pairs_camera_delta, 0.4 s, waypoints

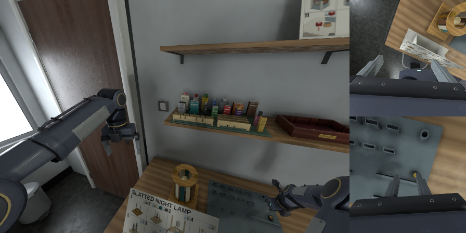R 534 521 651, 0 78 63, 100 1 0, 37. L -210 145 484, 0 91 41, 100 -2 5, 110. Base. Camera 1592, 0 -91 -41

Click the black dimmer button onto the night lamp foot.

R: position x=+23 y=+39 z=+11 rotation rx=+0.2 ry=+3.8 rz=+1.5 grip=-1 | L: position x=+0 y=+0 z=+0 | base forward=+0 left=+0 turn_left=+0.0
